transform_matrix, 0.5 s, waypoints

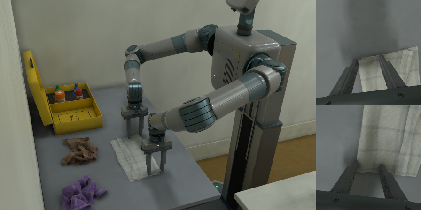R 494 -179 22, 0 0 -100, 100 0 0, 52. L 494 110 20, 0 0 -100, 100 0 0, 52. Base. Camera 973 1223 1045, -34 -80 -49, -93 37 4
right matrix: 0.004 1.000 -0.004 0.494 1.000 -0.004 -0.003 -0.179 -0.003 -0.004 -1.000 0.022; gripper: 0.052
left matrix: 0.003 1.000 0.000 0.494 1.000 -0.003 0.002 0.110 0.002 0.000 -1.000 0.020; gripper: 0.052
base: 0.000 0.000 0.000

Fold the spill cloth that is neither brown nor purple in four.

right matrix: 0.004 1.000 -0.003 0.494 1.000 -0.004 -0.003 -0.179 -0.003 -0.003 -1.000 0.013
left matrix: 0.003 1.000 0.001 0.494 1.000 -0.003 0.002 0.110 0.002 0.001 -1.000 0.012
